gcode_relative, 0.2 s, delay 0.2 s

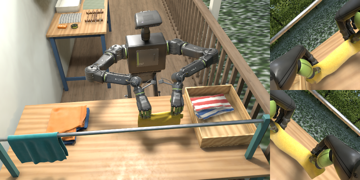R 573 -79 1013, 15 10 -98, 97 17 16, 4, tips 18 30 124, 22 49 125, 4 47 126, -12 47 122, -27 49 109. L 574 70 1014, 14 -11 -98, -97 18 -15, 5, tips 16 -28 125, 18 -49 125, 3 -47 126, -13 -47 121, -28 -49 109. Base. Camera 1566 -261 2119, -75 8 -66, 13 99 -3

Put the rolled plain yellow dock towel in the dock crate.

T1 G91 G1 X-0.7 Y0.0 Z0.4 A0.0 B0.0 C0.0 S0.1
T2 G91 G1 X-0.7 Y0.0 Z0.4 A0.0 B0.0 C0.0 S0.0
M100 (base) 4.0 52.7 3.7
